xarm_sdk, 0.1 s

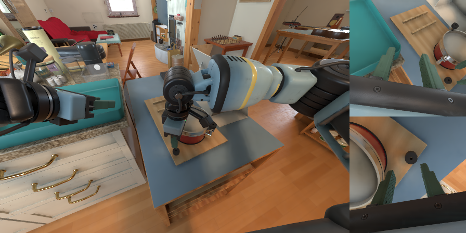R 465 -51 108, 0 0 -100, -91 42 0, 44. L 517 158 249, 73 -36 -58, -44 -90 0, 43. Base. Head -8 44. Camera 220 -11 454, 72 -9 -69, -13 -99 0
right.set_servo_cartesian([464.7, -50.9, 108.0, 179.8, 0.2, -115.0])
right.set_gripper_position(342)
left.set_servo_cartesian([516.9, 157.8, 249.3, 179.7, -54.7, -25.9])
left.set_gripper_position(335)
base.move(0.0, 0.0, 0.0)
head.move(-7.5, 43.8)

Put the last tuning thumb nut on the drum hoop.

right.set_servo_cartesian([457.2, -46.8, 81.0, 179.8, 0.2, -113.1])
left.set_servo_cartesian([516.9, 157.9, 249.2, 179.6, -54.6, -25.7])
base.move(0.0, 0.1, 0.0)
